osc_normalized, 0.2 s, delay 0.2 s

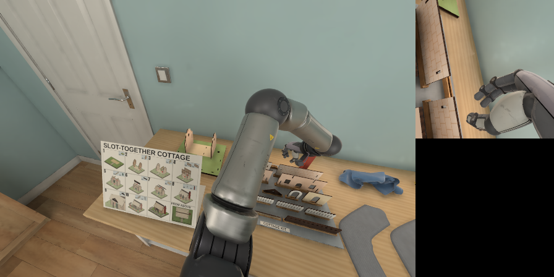R -171 -591 156, -14 -10 -98, 53 -85 1, 18, tips 12 24 105, 20 55 105, 5 55 105, -9 34 55. Base. Head -75 40. Camera 71 -85 630, 20 -74 -64, -96 -27 0

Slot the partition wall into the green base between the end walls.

[-0.183, 0.131, -0.015, -0.003, 0.013, -0.163, 0.55, 0.000, 0.000, 0.000, 0.000, 0.000, 0.000, 0.000, 0.000, 0.000, 0.000, 0.000, 0.000, 0.000, 0.000, 0.000, 0.000, 0.000]
